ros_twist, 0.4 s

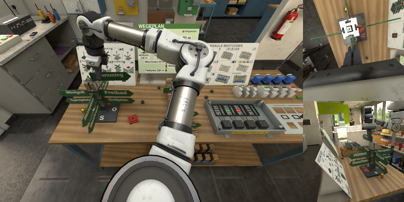R 713 240 1104, 1 19 -98, 100 -1 1, 3. Base. Camera 247 -1 1462, 65 -1 -76, -2 -100 0

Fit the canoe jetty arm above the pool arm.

twist: {linear: {x: 0.001, y: 0.000, z: -0.014}, angular: {x: 0.00, y: 0.00, z: 0.00}}
gripper: {position: 0.000}
cmd_vel: {linear: {x: 0.000, y: 0.000}, angular: {z: 0.000}}
